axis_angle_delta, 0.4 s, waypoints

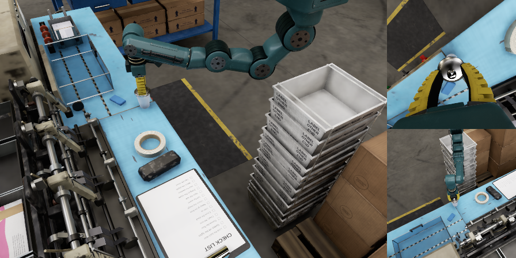R 463 -288 93, 0 0 -100, 34 94 0, 43. Camera 707 624 827, -32 -61 -73, -88 47 0

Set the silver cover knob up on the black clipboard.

position: 0.0 0.0 0.0; gripper: 0.4
